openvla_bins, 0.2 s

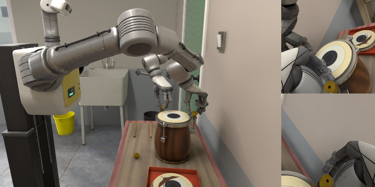R 248 83 963, 0 96 27, 94 -10 34, 36, tips 14 25 134, 26 77 136, 7 78 135, -11 43 69. L 107 58 1052, 1 96 28, -64 -21 74, 21, tips 16 -32 134, 26 -69 135, 7 -69 135, -11 -46 60. Base. Camera 595, -1 -96 -28

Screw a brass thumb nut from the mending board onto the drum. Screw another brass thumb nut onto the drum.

136 132 114 128 112 122 87 128 128 128 128 128 128 128 128 128 128 128 129 128 128 128 128 128 128 15 128 128 128 128 128 128 128 128 128 128 128 128 128 128 128
